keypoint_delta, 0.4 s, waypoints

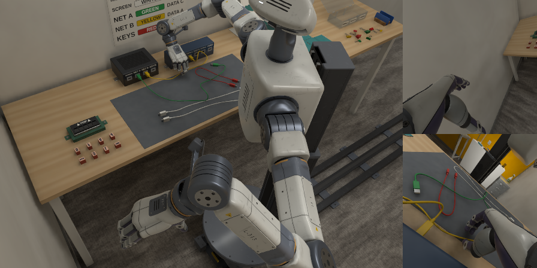R -59 1070 1363, 0 100 0, 61 0 -79, 18, tips 15 31 124, 24 63 126, 6 63 126, -10 40 66, -21 39 59. L -70 668 319, 0 100 0, 100 0 5, 96, tips 15 12 123, 21 -106 124, 4 -106 125, -13 -107 122, -28 -104 102. Base. Camera 1097, 3 75 66, 100 -4 0

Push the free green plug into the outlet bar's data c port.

R498513501504500493493501507t500504500i500494500m500494500r500500500l500500500 L500500500 B500500500
